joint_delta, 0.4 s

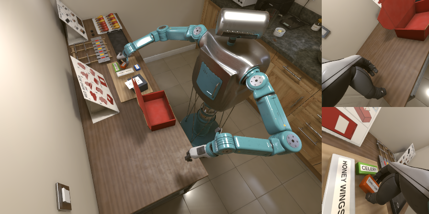R joints 53 63 -52 74 35 -74 60, 504 -594 942, -16 -13 -98, 64 -77 0, 37, tips 15 21 124, 21 72 125, 4 73 125. L joints 53 71 -42 108 78 -73 5, 463 361 1048, -13 6 -99, -90 42 14, 50, tips 15 -15 124, 21 -80 125, 4 -79 125. Torso joints 365. Base. Camera 746 509 1897, -26 -50 -83, -88 48 -1

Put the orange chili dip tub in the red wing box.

R515502506508504478488485t501510498i500492498m500497499 L500500500500500500500501t500500500i500500500m500500500 B500500500
